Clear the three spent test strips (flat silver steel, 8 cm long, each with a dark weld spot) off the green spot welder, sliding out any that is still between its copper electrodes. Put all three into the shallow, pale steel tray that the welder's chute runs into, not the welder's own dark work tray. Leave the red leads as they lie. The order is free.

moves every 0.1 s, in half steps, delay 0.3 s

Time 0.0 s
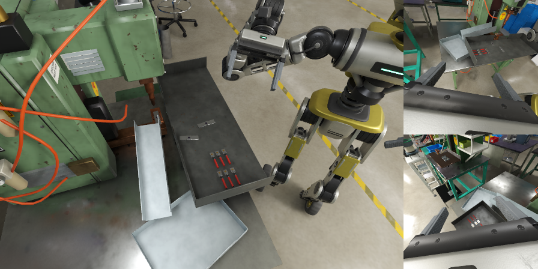C553 R535591361475551418403486521110e533630432 L621616316413548508513506599110e715645315

hold
R494506503501504499500e502502509
R486516508502508496492e509506522
R472532514505514493500e518514535
R461546520506522489494e525518545
R451556523506528486500e531522545
R444562527508530485494e533520548
R441566530509532486500e534520537
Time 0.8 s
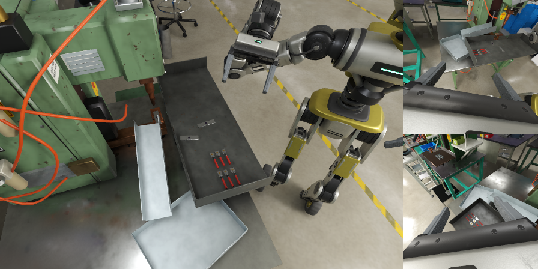C553 R530597363470554421405490529096e535631436 L621616316413548508513506599110e715645315

R442568532509534486493
R442568532509534483500
R442568532509532483494
R444568530509532483500
R445568532511534485493
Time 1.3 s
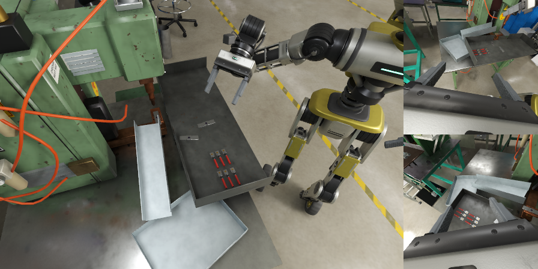C553 R515614371457564437417499556083e544638446 L621616316413548508513506599110e715645315

R449568530511534485500
R452570528508532485494
R458572525508532485500
R464574523511532485493
R472578520511532485500
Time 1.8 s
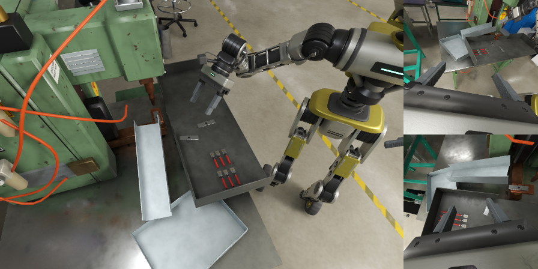C553 R499633379451576458439505579064e549641449 L621616316413548508513506599110e715645315

R478580517508534485494
R485582514508534485500e497496503
R491584511508532485495e488480511
R495580510508530485500e490488501
R500572506508526488500e493500490
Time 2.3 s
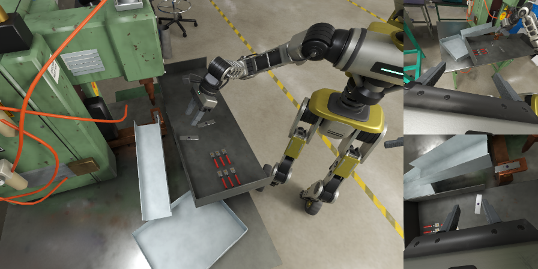C553 R491655385454586480467505594051e551643449 L621616316413548508513506599110e715645315

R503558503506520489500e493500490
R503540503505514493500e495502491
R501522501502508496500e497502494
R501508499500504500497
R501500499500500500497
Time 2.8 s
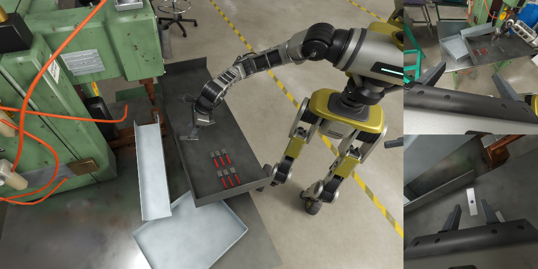C553 R490675387462592497492500600046e549641449 L621616316413548508513506599110e715645315

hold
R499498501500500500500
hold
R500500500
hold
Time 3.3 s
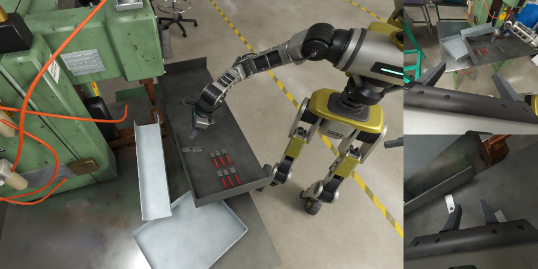C553 R491676387463593498494500600043e548641448 L621616316413548508513506599110e715645315

hold
R502500487
R504500472500498500500e482486492
R506498459500496500500e472478488
R509498448500494500500
R510498442500494500500
R509498445500494500500
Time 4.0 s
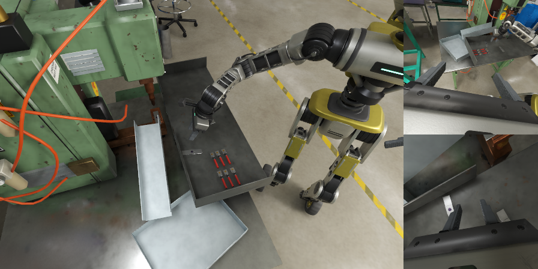C553 R491676384462593498493500600043e546640447 L621616316413548508513506599110e715645315

R509500456
R505500471e489494483
hold
R500498497
R500500500
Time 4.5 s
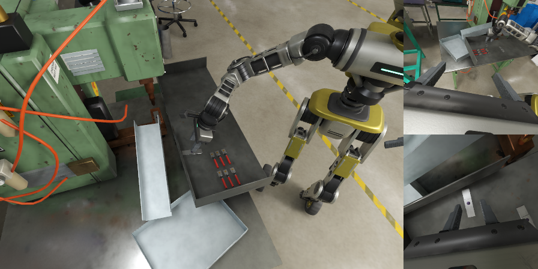C553 R493676370462593497489499599043e541639437 L621616316413548508513506599110e715645315

hold
R500502500500498500500
R497512500
R493522501
R490528501
R492528500
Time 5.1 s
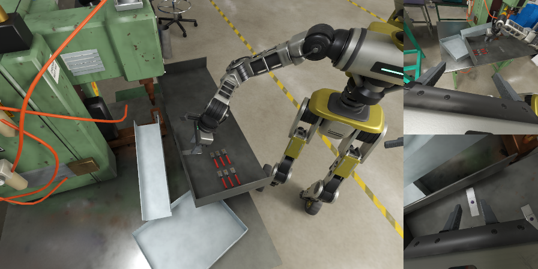C553 R494676368463593496488499599043e540638437 L621616316413548508513506599110e715645315

R493526498
R494520500
R497514500
R500510500
hold
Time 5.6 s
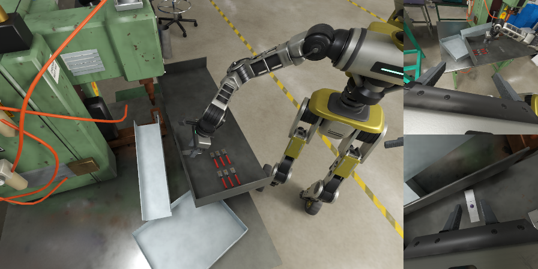C553 R492683368463593496488499599043e541640436 L621616316413548508513506599110e715645315

R500504500499498499500
R500504500499498499460
R500504500500500500460
R500504497500500500476
hold
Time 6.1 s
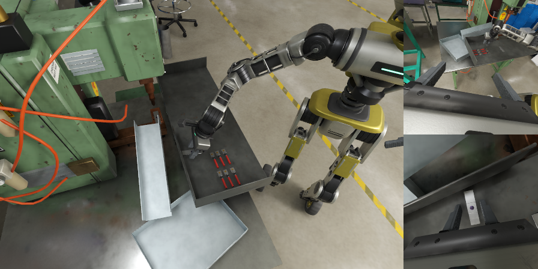C553 R491685368463593495487500599043e542640436 L621616316413548508513506599110e715645315

hold
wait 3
R500488500
R504472499
R516454488500498500500
R532446476500494500500
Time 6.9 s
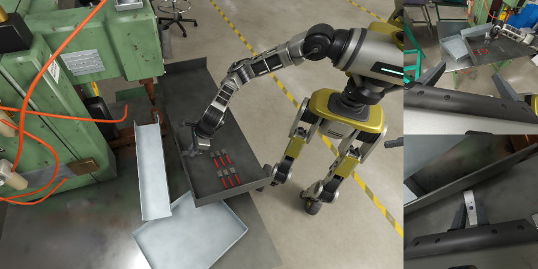C553 R491685368463593495487500599021e542640436 L621616316413548508513506599110e715645315

R553448463500490500500e482482489
R569454451500486500500e475472485
R577458445500484500500e471466478
R577458445500484500500e475474466
R576458444500484500500e478480455
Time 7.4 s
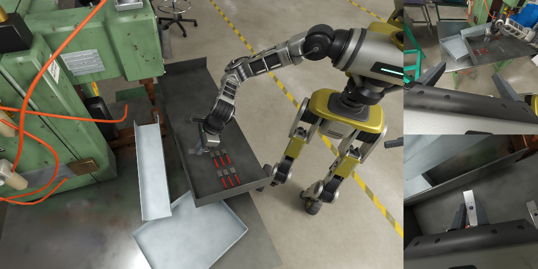C553 R500672362463593493481500598021e539637435 L621616316413548508513506599110e715645315

R575460439499484499500e478480444
R565464429499482499500e482480433
R553470419500482500500e485478422
R534476407500482500500e491476413
R517484400499482499500e502486411
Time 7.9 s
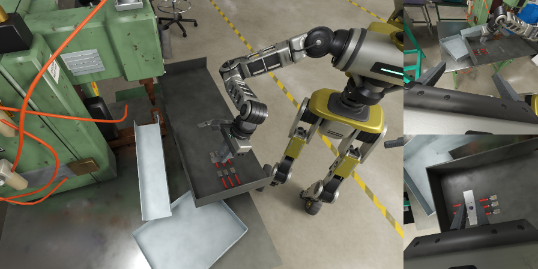C553 R521661346464592487467500594021e532630424 L621616316413548508513506599110e715645315

R499492398499482499500
R485500397499482501500
R476512400499482501500
R471526404499482501500
R471546415499484501500
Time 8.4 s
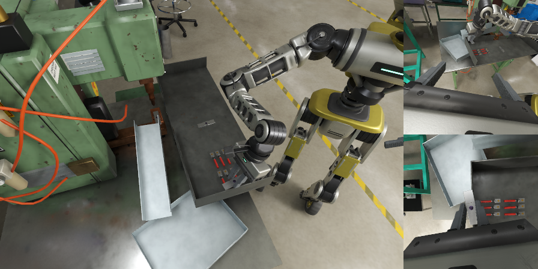C553 R527656320467593482451499587021e531626400 L621616316413548508513506599110e715645315

R472564428497488500500
R477582448497494500500
R480594467
R484600482
R488600492
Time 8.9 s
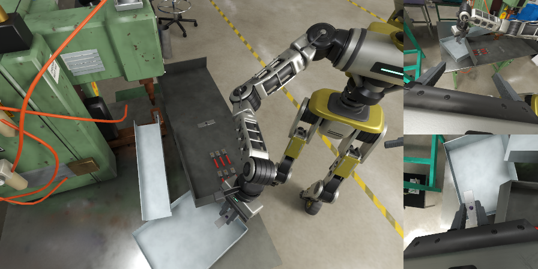C553 R520668296470593477440500580021e539625382 L621616316413548508513506599110e715645315

R489596500
R489586500
R492570500
R496556498
R496540498
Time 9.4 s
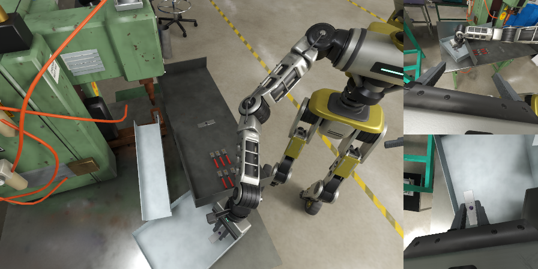C553 R516694292469592477440500580021e547631375 L621616316413548508513506599110e715645315

R496528498500500500511
R497514500
hold
hold
hold
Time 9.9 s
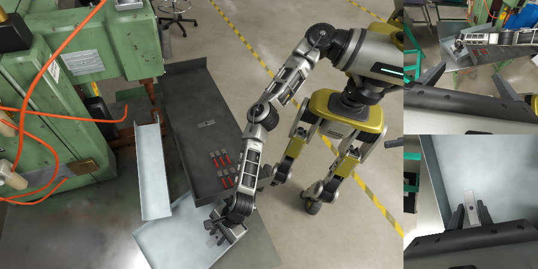C553 R515706292470592477439500580032e553633370 L621616316413548508513506599110e715645315

hold
R501484501
R504466502
R508444503
R514426506
R522412509500502500500
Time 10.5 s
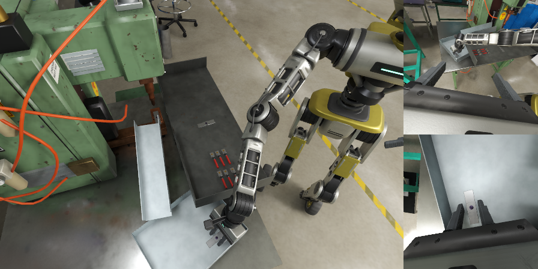C553 R515704292470592477439500580032e553633371 L621616316413548508513506599110e715645315

R531406510500504500500
R535404511500506500500e480486516
R537404517501506499503
R534410534501506499500
R529420552500508500500
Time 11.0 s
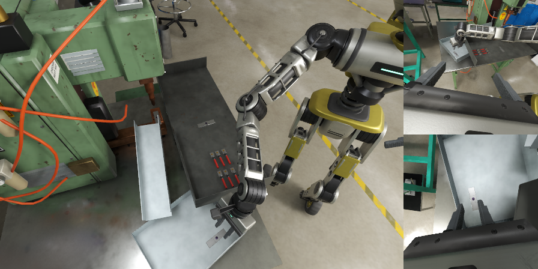C553 R520684294469592477441500580032e544630378 L621616316413548508513506599110e715645315

R514446577501508499500
R499474596501508499500
R487500604501508499500
R483514605501506499503
R480520605501506499500
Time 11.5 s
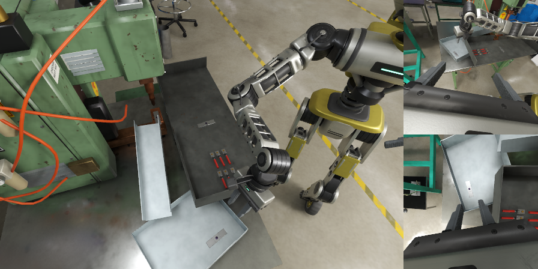C553 R528661306467592479446500584035e537627388 L621616316413548508513506599110e715645315

R480520605501506499500
R479520604501506499500
R479520604501506499500
R479518604500506500500
R479518604500506500503
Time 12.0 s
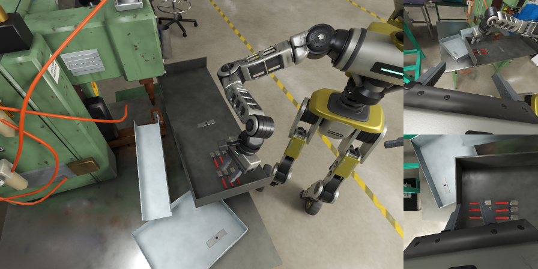C553 R523664335466592481451500587038e529625416 L621616316413548508513506599110e715645315

R480518605501506499500
R480516605501506499503
R480516602500506500500
R480518602500506500500
R479518604501506499500
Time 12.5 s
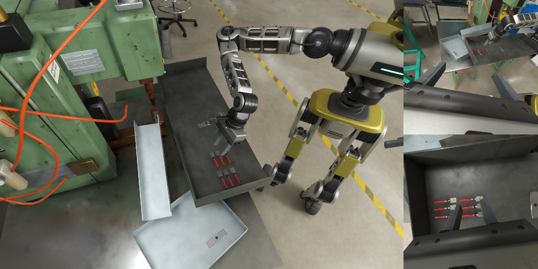C553 R517669364466592483456500590041e528603443 L621616316413548508513506599110e715645315

R479516604501506499500
R480514594500504500500
R484514580500504500500
R489510559
R493506539500502500500
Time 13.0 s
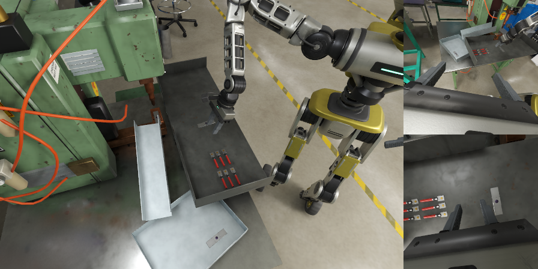C553 R512674393465593486461500592042e535571451 L621616316413548508513506599110e715645315

R495504518
R498502504
hold
hold
R496510498
